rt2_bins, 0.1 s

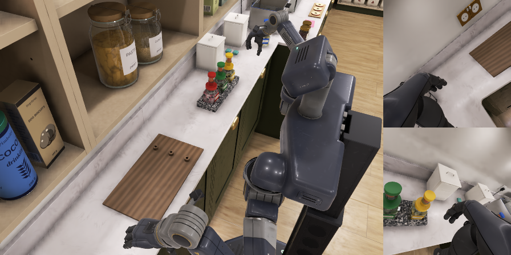R 384 -681 253, 0 0 -100, 83 -55 0, 60, tips 15 9 125, 23 84 126, 6 84 125, -10 40 66, -22 39 59. L 299 456 260, 0 0 -100, -100 0 0, 96, tips 15 12 123, 21 -106 124, 4 -106 125, -13 -107 122, -28 -104 102. Base. Camera 37 760 1047, 32 -66 -68, -90 -44 0

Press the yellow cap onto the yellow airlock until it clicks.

1 128 128 128 128 128 128 97 128 128 128 128 128 128 128 128 128 128 128 128 128 128 128 128 128 128 128 128 128 0 128 128 128 128 128 128 128 128 128 128 128 128 128 128 128 128 128 128
